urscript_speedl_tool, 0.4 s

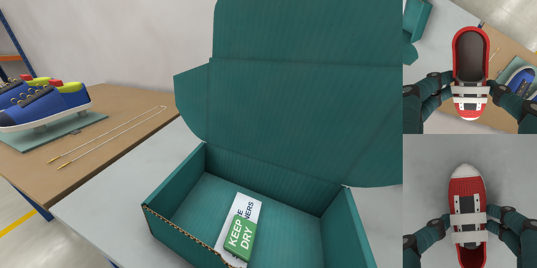R 456 251 281, 0 100 0, -44 0 -90, 41, tips 0 -31 146, 12 28 147, -12 28 147. L -255 -127 232, -1 98 20, -100 -1 0, 37, tips 0 28 146, 12 -25 147, -12 -27 147. Base. Head 0 32. Camera 1062, 0 52 85, 100 0 0

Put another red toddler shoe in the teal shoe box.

speedl(in_tool([0.000, 0.000, 0.000, 0.00, 0.00, 0.00]), a=5) # right
rq_move(211) # right
set_thumb([0.000, 0.032, -0.012]) # right
set_index([0.000, -0.022, -0.009]) # right
set_middle([0.000, -0.021, -0.009]) # right
speedl(in_tool([0.000, 0.000, 0.000, 0.00, 0.00, 0.00]), a=5) # left
rq_move(210) # left
set_thumb([0.000, 0.000, 0.000]) # left
set_index([0.000, 0.000, 0.000]) # left
set_middle([0.000, 0.000, 0.000]) # left
set_base([0.000, 0.000, 0.000])
set_head([0.00, 0.00])
